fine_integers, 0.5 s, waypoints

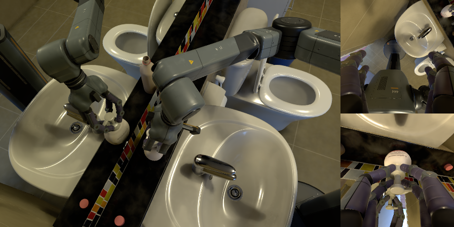R 606 -474 130, 28 -19 -94, 53 85 -2, 9, tips 22 -12 176, 22 16 178, -22 19 176, -22 -17 177. L 364 -49 524, 0 0 -100, 0 -100 0, 151, tips 22 88 176, 22 -88 176, -22 -88 176, -22 88 176. Camera 647 -156 856, -14 -46 -88, -93 37 -4
60600,-47440,13033,7702,27034,-1611,895,2249,-1169,17606,2211,1647,17763,-2211,1893,17618,-2211,-1688,17682,36410,-4902,52363,31395,2,23,15130,2211,8759,17590,2211,-8762,17588,-2211,-8765,17587,-2211,8767,17586

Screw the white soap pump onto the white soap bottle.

60284,-47432,10995,7894,27451,-1437,0,2156,-1008,17552,2211,1074,17569,-2211,1199,17478,-2211,-882,17563,36662,-5146,52286,31414,7,-4,15130,2211,8759,17590,2211,-8762,17588,-2211,-8765,17587,-2211,8767,17586
